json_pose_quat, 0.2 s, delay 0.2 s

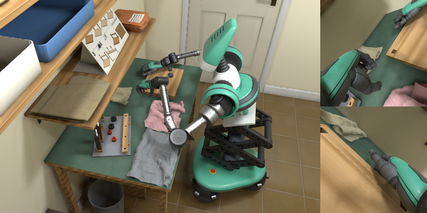R 629 -176 -1, 36 11 -92, 89 26 38, 0, tips 65 96 80, 23 80 105, 4 84 111, -13 78 105, -31 68 91. L 560 104 93, 16 -8 -98, -85 50 -18, 42, tips 15 -18 124, 21 -75 126, 4 -75 125, -13 -75 122, -27 -78 109. Base. Camera 133 1469 1286, 18 -72 -67, -97 -25 0
{"right": {"position": [0.629, -0.176, -0.001], "rotation": [0.114, 0.589, 0.784, 0.157], "gripper": 0.000, "thumb": [0.065, 0.096, 0.080], "index": [0.023, 0.080, 0.105], "middle": [0.004, 0.084, 0.111], "ring": [-0.013, 0.078, 0.105], "little": [-0.031, 0.068, 0.091]}, "left": {"position": [0.560, 0.104, 0.093], "rotation": [0.051, -0.493, 0.865, -0.074], "gripper": 0.042, "thumb": [0.015, -0.018, 0.124], "index": [0.021, -0.075, 0.126], "middle": [0.004, -0.075, 0.125], "ring": [-0.013, -0.075, 0.122], "little": [-0.027, -0.078, 0.109]}, "base": [0.000, 0.000, 0.000]}

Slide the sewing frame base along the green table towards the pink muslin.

{"right": {"position": [0.629, -0.164, -0.001], "ring": [-0.013, 0.078, 0.106]}, "left": {"thumb": [0.016, -0.017, 0.124], "index": [0.022, -0.074, 0.126]}}
